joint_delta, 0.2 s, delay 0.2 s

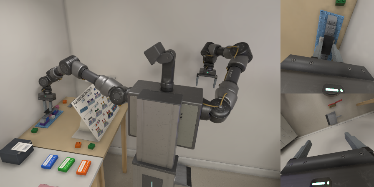R joints 130 18 -122 87 -74 38 153, 563 -205 248, 0 0 -100, 0 100 0, 110. L joints -21 114 -57 60 -35 52 84, 130 863 82, -21 -3 -98, -15 99 0, 31. Torso joints 640. Base. Camera -839 -133 833, 85 26 -45, 30 -95 1

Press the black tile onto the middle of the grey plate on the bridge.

L487488512492502495502469 B500500500
